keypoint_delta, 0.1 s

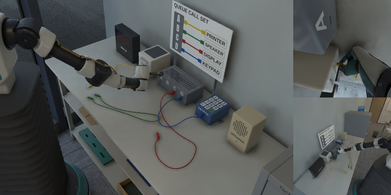R -23 1077 1503, -3 7 100, -10 99 -7, 0, tips 13 40 123, 16 57 126, 7 45 63, -11 43 56, -22 42 51. Base. Camera 1119, 0 65 76, 100 0 0

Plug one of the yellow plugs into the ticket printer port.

R497501499502499500502499501t500498500i500502500m500500500r500500500l500500500 B500500500
